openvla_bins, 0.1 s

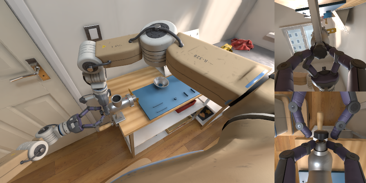R -162 96 562, -7 69 72, -47 -66 58, 17, tips 0 -16 145, 0 18 146. L -188 110 558, 88 -37 31, -48 -73 49, 38, tips 0 27 146, 0 -27 147. Base. Head -29 49. Camera 623, 0 -66 -75

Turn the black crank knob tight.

128 128 128 128 128 128 6 128 128 128 128 128 128 128 128 128 92 142 115 76 128 128 128 128 128 128 128 128 128 128 128
